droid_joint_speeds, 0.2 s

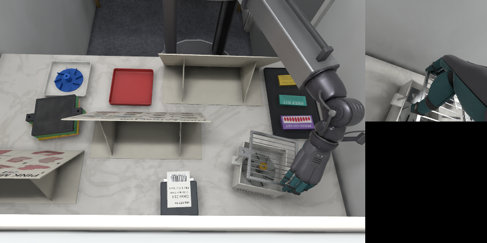R joints -17 93 307 -26 -66 43, 908 189 197, -2 -4 -100, 92 -38 0, 84, tips 15 -4 123, 21 95 122, 4 95 123, -13 99 120, -28 89 104. Torso joints 704. Base. Camera 1035 -166 902, -40 4 -92, 3 100 3

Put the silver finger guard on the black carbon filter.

[0.05, 0.09, -0.028, 0.06, -0.03, -0.13, 0.26, 0.000, 0.000, 0.000, 0.000, 0.000, 0.000, 0.000, 0.000, 0.000, 0.000, 0.000, 0.000, 0.000, 0.000, 0.000, 0.001, 0.000, 0.000, 0.00]
